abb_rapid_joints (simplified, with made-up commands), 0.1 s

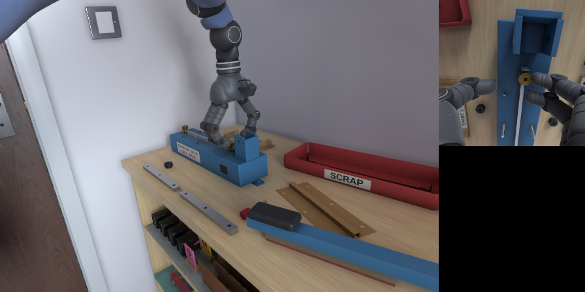R joints 124 18 -119 104 -65 27 -3, 731 -13 81, -1 0 -100, -100 6 1, 46, tips 0 -34 159, 15 37 161, -15 32 160. Torso joints 456. Camera 263 -570 339, 56 75 -35, 77 -62 -10
MoveAbsJ [124.3,17.9,-119.1,104.3,-65.5,27.3,-3.0], v10, fine, tool0;
g_MoveTo 46.3;
Set_thumb [0.0,-34.1,159.1];
Set_index [15.2,36.8,160.6];
Set_middle [-15.2,32.4,160.1];
Set_torso [455.9];

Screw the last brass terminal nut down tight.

MoveAbsJ [123.9,16.8,-118.9,102.8,-65.5,27.4,-3.0], v80, fine, tool0;
g_MoveTo 44.0;
Set_thumb [0.0,-34.0,159.2];
Set_index [15.2,32.5,160.1];
Set_middle [-15.2,32.9,160.0];
